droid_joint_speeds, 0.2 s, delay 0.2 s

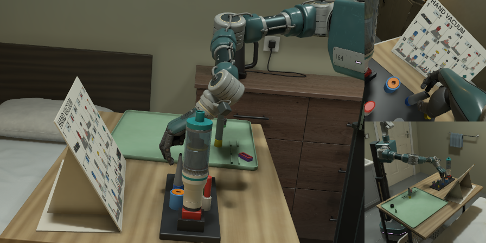R joints 83 10 -106 70 49 -72 97, 666 24 114, 1 -1 -100, 92 -39 1, 28, tips 15 25 125, 24 68 125, 6 68 126, -10 40 64, -22 39 58. Torso joints 757. Base. Camera 1276 1102 615, -47 -83 -31, -88 47 7

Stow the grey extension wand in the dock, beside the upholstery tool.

[0.31, 0.59, -0.02, 0.96, 0.04, -0.08, -0.01, 0.44, 0.000, 0.000, 0.000, 0.000, 0.000, 0.000, 0.000, 0.000, 0.000, 0.000, 0.000, 0.000, 0.000, 0.000, 0.000, 0.000, 0.000, 0.000, 0.00]
